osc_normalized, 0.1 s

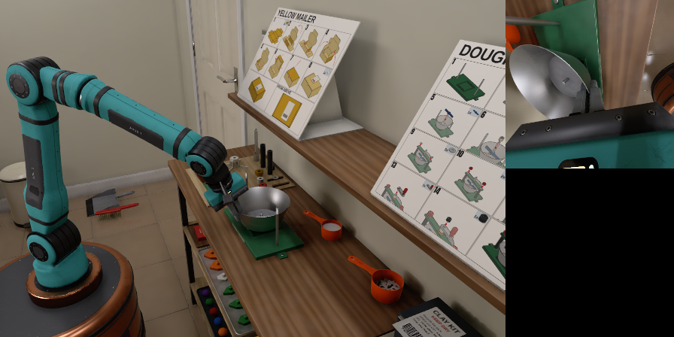R 655 -371 74, 36 8 -93, -91 -20 -37, 4. Base. Camera 431 -1336 722, 24 86 -45, 96 -28 -2

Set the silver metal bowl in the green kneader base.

[0.001, 0.011, 0.002, 0.004, -0.004, -0.034, 1.00, 0.000, 0.000, 0.000]
